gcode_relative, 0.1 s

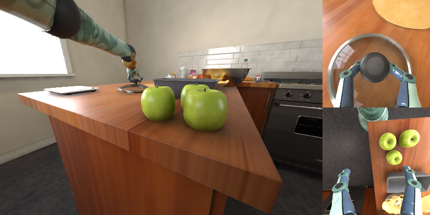R 357 27 1139, 0 0 -100, 0 100 0, 83, tips 0 -50 96, 0 49 97. L 591 477 963, 62 35 -71, 49 -87 1, 22, tips 0 18 96, 0 -15 96. Camera 118 48 1008, 83 48 -29, 50 -87 0

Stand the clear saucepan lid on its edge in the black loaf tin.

T2 G91 G1 X-9.5 Y-2.6 Z0.2 A-1.4 B3.4 C0.1 S7.0
